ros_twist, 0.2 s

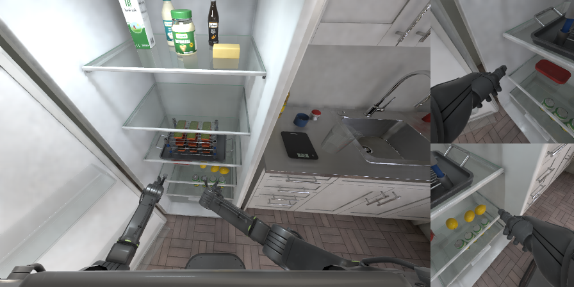R 459 36 -4, 39 53 -76, 29 -85 -44, 0, tips 54 81 67, 19 68 88, 4 70 93, -11 66 89, -27 57 77. L 483 279 -15, 35 -39 -85, -37 -89 26, 0, tips 54 -80 67, 20 -68 88, 4 -71 93, -11 -66 89, -26 -58 77. Base. Head 0 49. Camera 133 1 756, 66 0 -75, 0 -100 0

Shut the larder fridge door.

right_twist: {linear: {x: 0.003, y: -0.001, z: -0.002}, angular: {x: 0.00, y: 0.00, z: 0.00}}
right_gripper: {position: 0.000}
right_thumb: {thumb_x: 0.000, thumb_y: 0.000, thumb_z: 0.000}
right_index: {index_x: 0.000, index_y: 0.000, index_z: 0.000}
right_middle: {middle_x: 0.000, middle_y: 0.000, middle_z: 0.000}
right_ring: {ring_x: 0.000, ring_y: 0.000, ring_z: 0.000}
right_little: {little_x: 0.000, little_y: 0.000, little_z: 0.000}
left_twist: {linear: {x: 0.003, y: -0.001, z: -0.001}, angular: {x: 0.00, y: 0.00, z: 0.00}}
left_gripper: {position: 0.000}
left_thumb: {thumb_x: 0.000, thumb_y: 0.000, thumb_z: 0.000}
left_index: {index_x: 0.000, index_y: 0.000, index_z: 0.000}
left_middle: {middle_x: 0.000, middle_y: 0.000, middle_z: 0.000}
left_ring: {ring_x: 0.000, ring_y: 0.000, ring_z: 0.000}
left_little: {little_x: 0.000, little_y: 0.000, little_z: 0.000}
cmd_vel: {linear: {x: -0.257, y: 0.040}, angular: {z: -0.05}}
head: {pan: 0.00, tilt: 0.00}
